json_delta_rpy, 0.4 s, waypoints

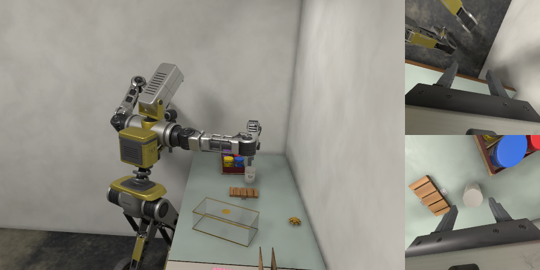R 374 -434 127, 0 0 -100, 97 23 0, 72. L 270 40 133, 0 0 -100, 86 51 0, 65. Base. Camera -1293 -1074 938, 81 47 -35, 50 -86 2

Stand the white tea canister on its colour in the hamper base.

{"right": {"position": {"x": 0.9, "y": -0.9, "z": -56.9}, "rotation": {"roll": 0.1, "pitch": 0.4, "yaw": 0.0}}, "left": {"position": {"x": -0.1, "y": 0.0, "z": 0.0}}}
